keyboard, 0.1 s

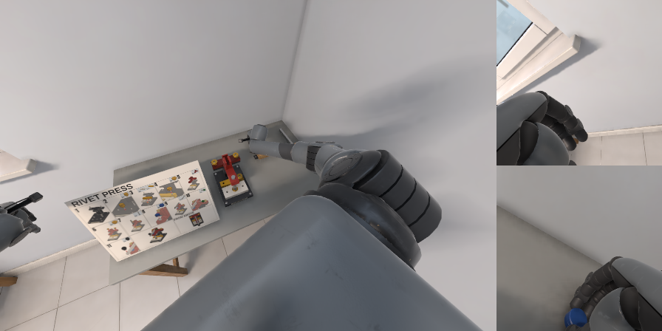R 19 738 663, 0 100 0, -14 0 99, 16, tips 17 34 121, 25 67 124, 6 66 123, -13 40 61. L -685 534 145, -9 98 -17, 85 -1 -52, 35, tips 16 -21 124, 26 -72 125, 6 -73 125, -13 -40 67. Base. Head -39 55. Camera 1534, 0 82 57, 100 0 0

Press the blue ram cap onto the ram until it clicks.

R> x15 L> x1
